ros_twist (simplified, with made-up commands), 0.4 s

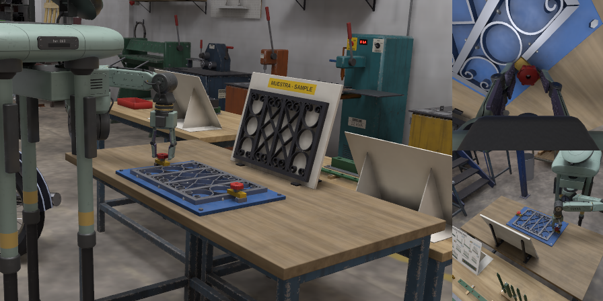R 513 -40 906, -1 0 -100, -48 88 0, 48. Base. Camera -885 -1420 1359, 77 60 -22, 63 -78 4

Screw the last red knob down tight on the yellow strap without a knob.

twist: {linear: {x: 0.000, y: 0.000, z: 0.001}, angular: {x: 0.01, y: 0.00, z: 2.07}}
gripper: {position: 0.048}
cmd_vel: {linear: {x: 0.000, y: 0.000}, angular: {z: 0.000}}
